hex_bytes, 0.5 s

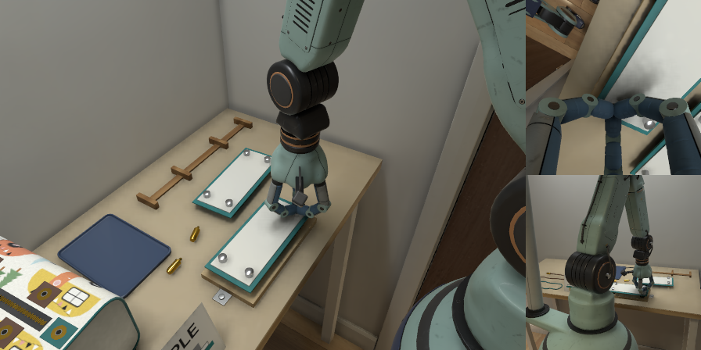R 47 499 483, 0 100 0, -83 0 55, 0, tips 0 -8 132, 7 4 132, -7 4 132. Base. Camera 540, -2 65 76, 100 3 0

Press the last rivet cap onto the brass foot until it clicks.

7FD80284F800800800ED78008AC77472F78272B8DA780729800800800
